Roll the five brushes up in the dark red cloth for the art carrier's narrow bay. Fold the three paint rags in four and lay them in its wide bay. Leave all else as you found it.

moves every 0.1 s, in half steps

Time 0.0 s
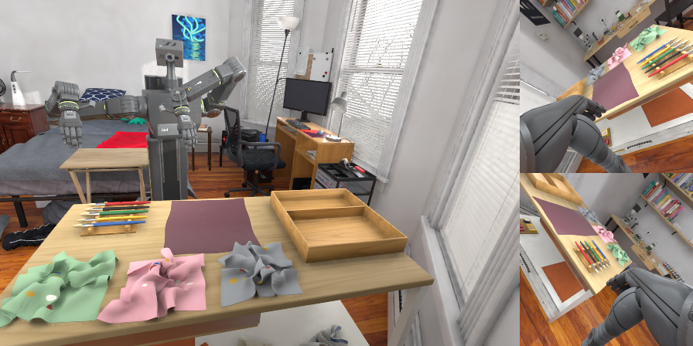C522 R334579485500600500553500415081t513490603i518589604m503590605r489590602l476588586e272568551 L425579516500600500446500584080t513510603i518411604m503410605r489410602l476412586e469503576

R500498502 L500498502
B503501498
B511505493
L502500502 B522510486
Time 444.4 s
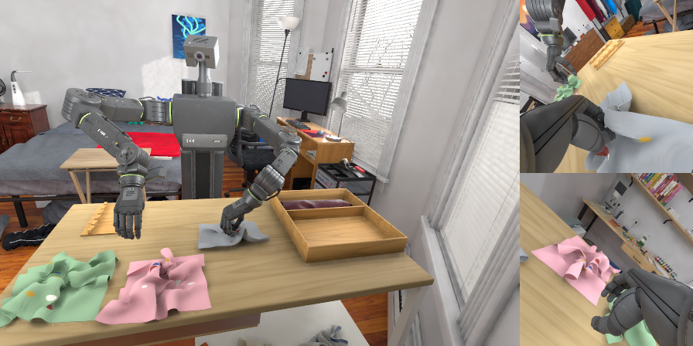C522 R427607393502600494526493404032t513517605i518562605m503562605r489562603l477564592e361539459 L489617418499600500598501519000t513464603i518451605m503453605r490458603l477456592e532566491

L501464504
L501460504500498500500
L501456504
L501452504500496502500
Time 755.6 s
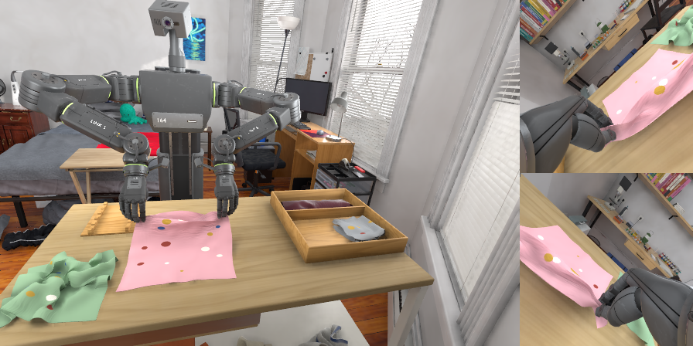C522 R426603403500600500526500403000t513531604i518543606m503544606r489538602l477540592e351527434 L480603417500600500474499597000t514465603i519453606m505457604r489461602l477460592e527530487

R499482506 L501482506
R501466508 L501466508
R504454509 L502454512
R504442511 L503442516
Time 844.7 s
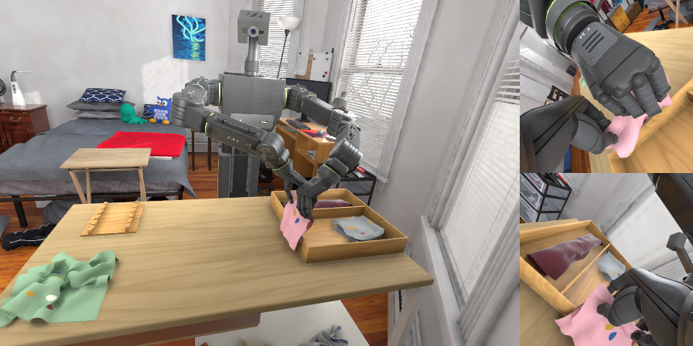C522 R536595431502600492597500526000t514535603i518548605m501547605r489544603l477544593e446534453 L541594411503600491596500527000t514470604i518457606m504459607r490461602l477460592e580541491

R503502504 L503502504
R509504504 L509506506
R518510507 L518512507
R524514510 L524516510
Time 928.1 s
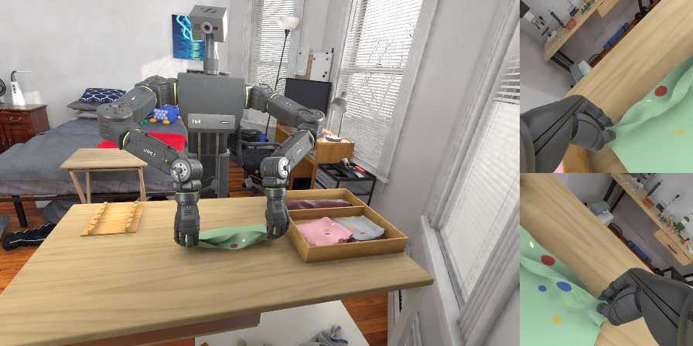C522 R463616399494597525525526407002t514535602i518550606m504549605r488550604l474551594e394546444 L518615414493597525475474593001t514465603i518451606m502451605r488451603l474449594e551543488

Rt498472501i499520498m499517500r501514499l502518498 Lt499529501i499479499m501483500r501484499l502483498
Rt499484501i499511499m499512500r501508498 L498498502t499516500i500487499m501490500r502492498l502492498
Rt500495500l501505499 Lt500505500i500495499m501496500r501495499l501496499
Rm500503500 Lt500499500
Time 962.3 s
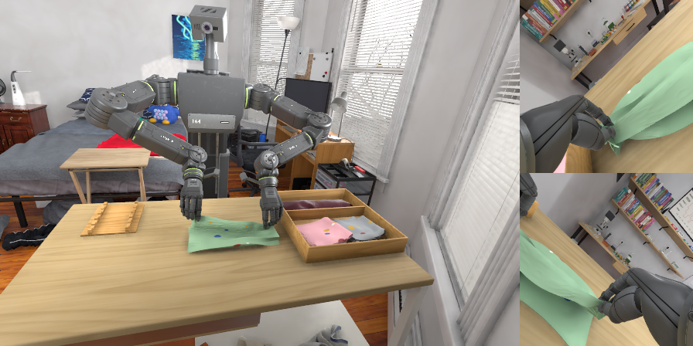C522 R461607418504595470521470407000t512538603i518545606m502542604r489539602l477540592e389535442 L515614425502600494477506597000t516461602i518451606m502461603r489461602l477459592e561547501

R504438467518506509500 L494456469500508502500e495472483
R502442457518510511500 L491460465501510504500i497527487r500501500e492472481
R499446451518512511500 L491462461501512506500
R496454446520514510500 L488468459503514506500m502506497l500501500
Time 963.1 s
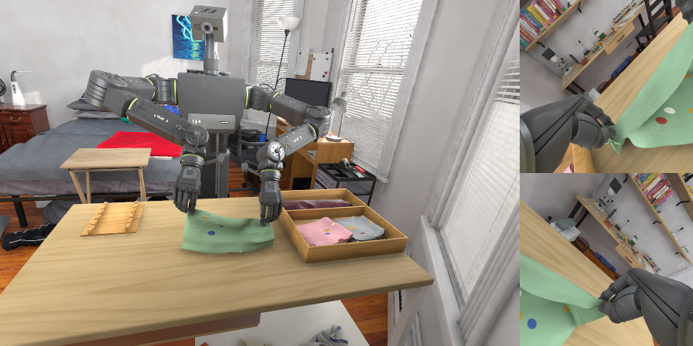C522 R460594402492599493510494401000t513538603i519546607m502542604r489539602l477540592e391524442 L512604414497600497489502599000t516460602i519450607m503461603r489462602l477460592e558540495

R483504442523514502500 L477490476504510499500t503468477m501507496
R483506450518512501500 L482492481502508500500
R487504462514510499500e516502499 L485494486502506500500
R490502479508506501500e510498500 L491496494
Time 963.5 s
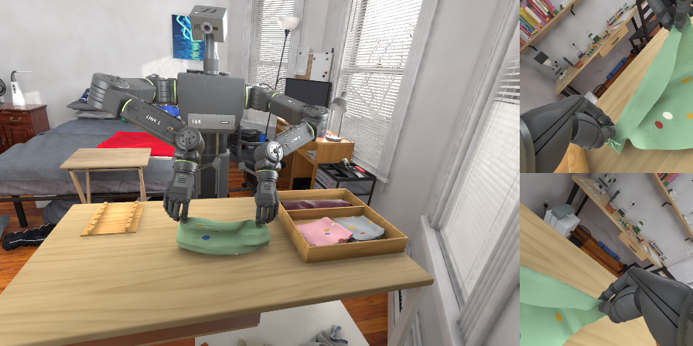C522 R458595393491599505503506400000t513538603i519546607m502542604r489539602l477540592e393525442 L509602410497600500494500600000t516460602i518450607m504461603r489462602l477460592e555540491

R494498491e512502498
Re506504499
hold
R498500502
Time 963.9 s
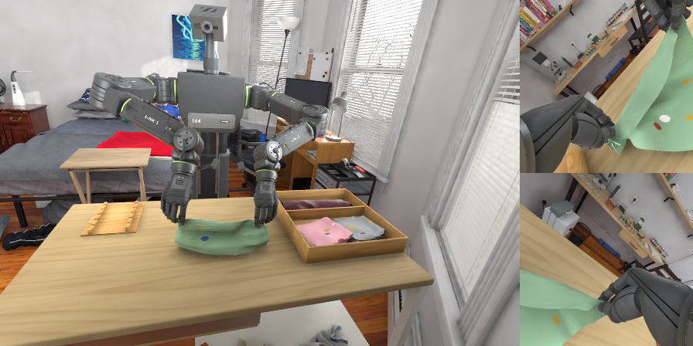C522 R457595392491599507501507400000t513538603i519546607m502542604r489539602l477540592e394525442 L508602409497600500495500600000t516460602i519450607m504461603r489462602l477460592e554539491

hold
hold
R499504492502502498500 L498498498
R497508482506504497500 L495498497500502498500
R495516472511506494500 L493500493
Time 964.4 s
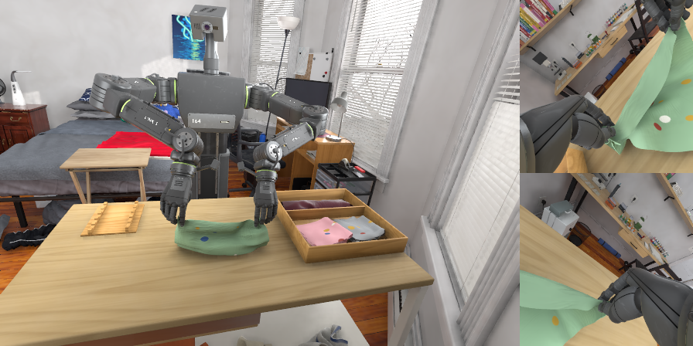C522 R457595391492599508501508400000t513538603i519546607m502542604r489539602l477540592e395525442 L508602409497600500495500600000t516460602i519450607m504461603r489462602l477460592e554539490

R494522467513506494500 L490500492501504496500
R494528467515506491500 L490500492
R495528471513506492500 L490498492502504498500
R494532477513508492500 L491498494504504497500
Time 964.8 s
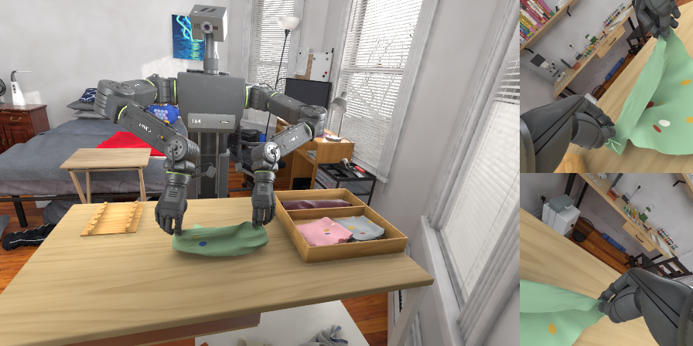C522 R457600385496599517498517401000t513538603i519546607m502542604r489539602l477540592e397530441 L506603407499600501497499600000t516460602i519450607m504461603r489462602l477460592e552539489

R494532481513508494500 L491498494
R495528485511506494500 L493498495504502497500
R496522489509504494500 L495498497504502499500
hold
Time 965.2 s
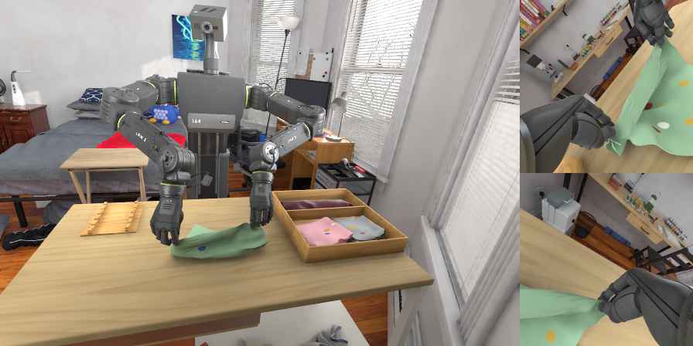C522 R456605382500597524495524403000t513538603i519546607m502542604r489539602l477540592e400534442 L505602406500600503499497600000t516460602i519450607m504461603r489462602l477460592e550539487

L500498500502500500500
hold
L498498502
hold
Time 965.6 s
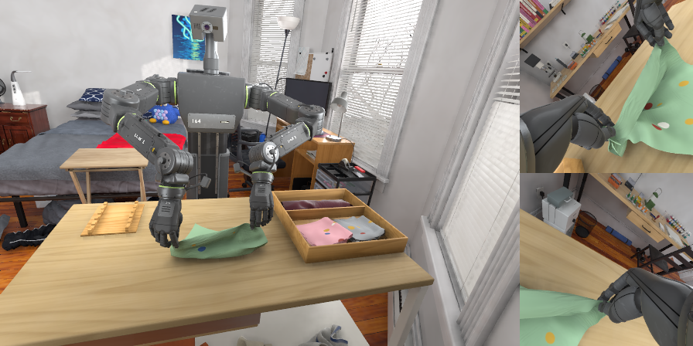C522 R456605382501597525495525403000t513538603i519546607m502542604r489539602l477540592e400535442 L505602406500600504499496600000t516460602i519450607m504461603r489462602l477460592e550539487

hold
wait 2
R505498505498496500500 L505500505500498500500
R510498508498492500500 L510502510498496500500
R521496512494484501500 L517504517496492499500
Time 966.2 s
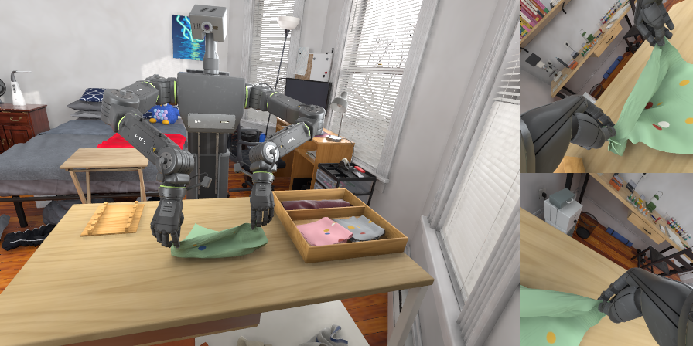C522 R457605382501597524497524403000t513538603i519546607m502542604r489539602l477540592e400535442 L506603407500600503497497600000t516460602i519450607m504461603r489462602l477460592e550539487

R527496515492480499500 L523508524496490499500
R532496518490476500500 L524510530496488499500
R530496521490478500500e506496499 L526512532496488499500
R529496523488478500500e502492500 L522514532494488499500e520506519
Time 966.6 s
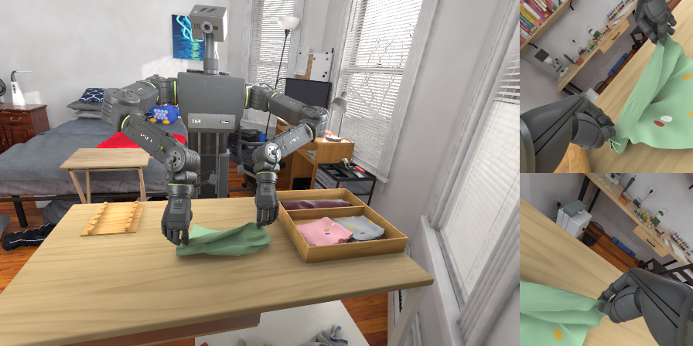C522 R462605385498598518510518402000t513538603i519546607m502542604r489539602l477540592e400534442 L510605411500600501491499600000t516460602i519450607m504461603r489462602l477460592e554540491

R525498526487480498500e500492498 L518516533494490499500
R524498528485480497500 L515520536494490499500
R522498530485482497500 L513524538494490499500
R518498531484484499500 L511526537494490499500
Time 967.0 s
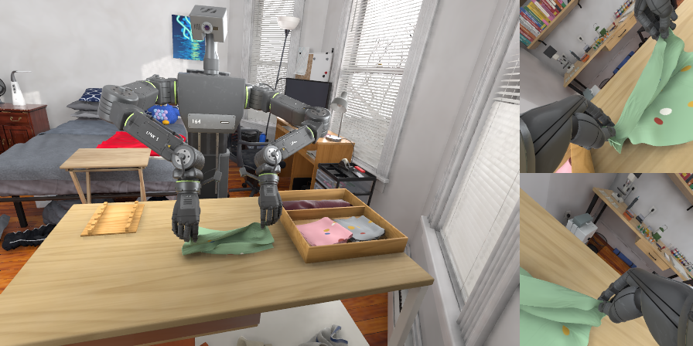C522 R466605389497599510521510403000t513538603i519546607m502542604r489539602l477540592e399533441 L513608416501600497485503599000t516460602i519450607m504461603r489462602l477460592e558542494

R514498534484486499500 L509526537496490499500
R511498537484488499500 L509524535496490499500
R508500541484492499500 L508524533498490500500
R504500544484494499500 L508524531496490501500
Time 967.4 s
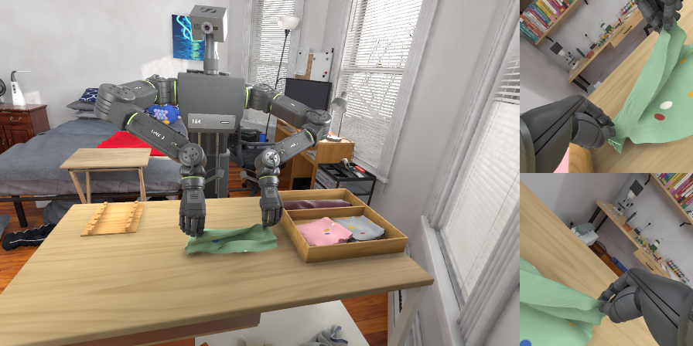C522 R468605394497600500527501404000t512538603i519546607m502542604r489539602l477540592e397532441 L514612421501600495479505598000t516460602i519450607m504461603r489462602l477460592e560545498

R502500544486496501500 L505524529498490500500
R501500538488496500500 L505520526498492498500
R500500531e496496501 L503514518498494498500
R499500518494498501500 L502508512
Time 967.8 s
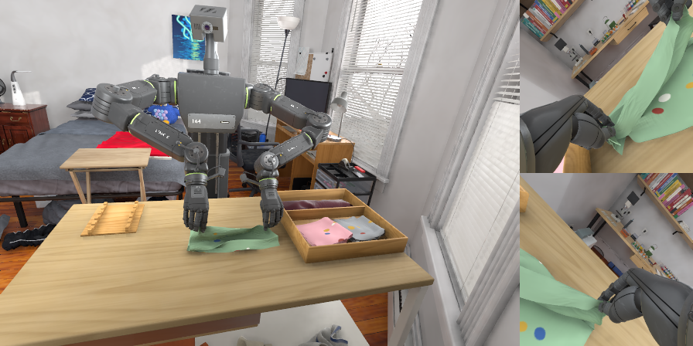C522 R468605400497600493529494404000t512538603i519546607m502542604r489539602l477540592e394532442 L515616425502600493475507597000t516460602i519450607m504461603r489462602l477460592e561547500

L501504506500498500500
hold
hold
R498498502
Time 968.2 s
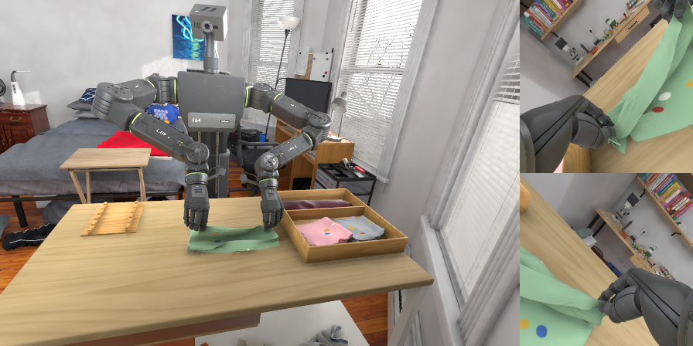C522 R468605400497600492529494405000t512538603i519546607m502542604r489539602l477540592e395532442 L516616425502600494474506596000t516460602i519450607m504461603r489462602l477460592e561547501

hold
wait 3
L500498502t501475484i498524490m500502498r500496501l499496501
L501498504t498498497i499506496m499488501r499484502l497485502
L503498506t496522502i500488498m500478502r499476501l499476501
